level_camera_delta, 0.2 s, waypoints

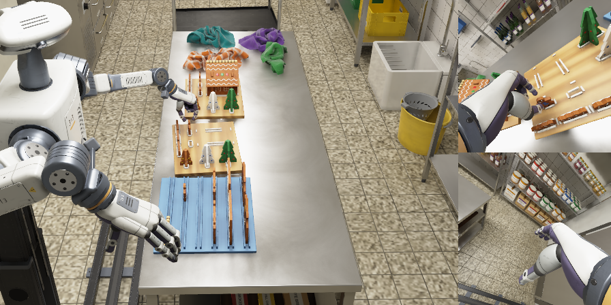R -154 760 746, 0 100 0, 100 0 1, 96, tips 15 -12 123, 21 106 124, 4 106 125, -13 107 122, -28 104 102. L -153 1250 1951, 6 100 -1, -98 5 -18, 11, tips 15 -29 124, 15 -66 125, 6 -43 73, -10 -40 63, -22 -40 58. Base. Camera 2189, 0 59 81, 100 -1 0

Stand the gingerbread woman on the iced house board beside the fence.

R499500500 L498455486500501501499t500500500i499500499m500500501r500500501l500500501 B500500500
